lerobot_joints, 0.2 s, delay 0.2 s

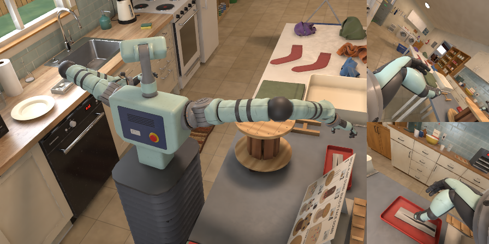R joints 86 110 -118 82 -119 37 -87, 383 -736 212, 38 5 -93, 10 -99 -1, 58, tips 13 4 104, 18 74 105, 4 74 105. L joints 34 107 -65 128 -105 -45 -64, 379 248 318, 7 -100 0, -100 -7 0, 51, tips 13 -8 104, 18 -71 105, 3 -71 105. Torso joints 295. Base. Camera -930 -770 1234, 67 44 -60, 48 -87 -11
{"right_j1.pos": 86.4, "right_j2.pos": 109.9, "right_j3.pos": -117.8, "right_j4.pos": 81.6, "right_j5.pos": -119.1, "right_j6.pos": 37.4, "right_j7.pos": -87.0, "right_grip.pos": 72, "right_thumb_x.pos": 12.5, "right_thumb_y.pos": 4.1, "right_thumb_z.pos": 104.3, "right_index_x.pos": 18.1, "right_index_y.pos": 74.5, "right_index_z.pos": 105.2, "right_middle_x.pos": 3.8, "right_middle_y.pos": 74.4, "right_middle_z.pos": 105.3, "left_j1.pos": 34.5, "left_j2.pos": 106.5, "left_j3.pos": -65.3, "left_j4.pos": 128.5, "left_j5.pos": -105.2, "left_j6.pos": -45.5, "left_j7.pos": -63.8, "left_grip.pos": 63, "left_thumb_x.pos": 13.0, "left_thumb_y.pos": -7.8, "left_thumb_z.pos": 104.2, "left_index_x.pos": 18.2, "left_index_y.pos": -71.2, "left_index_z.pos": 105.2, "left_middle_x.pos": 3.3, "left_middle_y.pos": -71.0, "left_middle_z.pos": 105.2, "t1.pos": 295.2, "forward.pos": 0.0, "left.pos": 0.0, "turn_left.pos": 0.0}

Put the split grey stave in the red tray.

{"right_j1.pos": 91.9, "right_j2.pos": 116.9, "right_j3.pos": -106.6, "right_j4.pos": 90.2, "right_j5.pos": -124.7, "right_j6.pos": 56.5, "right_j7.pos": -98.0, "right_grip.pos": 72, "right_thumb_x.pos": 12.6, "right_thumb_y.pos": 4.3, "right_thumb_z.pos": 104.3, "right_index_x.pos": 18.1, "right_index_y.pos": 74.6, "right_index_z.pos": 105.2, "right_middle_x.pos": 3.8, "right_middle_y.pos": 74.3, "right_middle_z.pos": 105.4, "left_j1.pos": 34.5, "left_j2.pos": 106.5, "left_j3.pos": -65.3, "left_j4.pos": 128.4, "left_j5.pos": -105.3, "left_j6.pos": -45.4, "left_j7.pos": -63.8, "left_grip.pos": 62, "left_thumb_x.pos": 12.8, "left_thumb_y.pos": -7.3, "left_thumb_z.pos": 104.2, "left_index_x.pos": 18.2, "left_index_y.pos": -71.5, "left_index_z.pos": 105.2, "left_middle_x.pos": 3.6, "left_middle_y.pos": -71.6, "left_middle_z.pos": 105.1, "t1.pos": 295.2, "forward.pos": 0.0, "left.pos": 0.0, "turn_left.pos": 0.0}
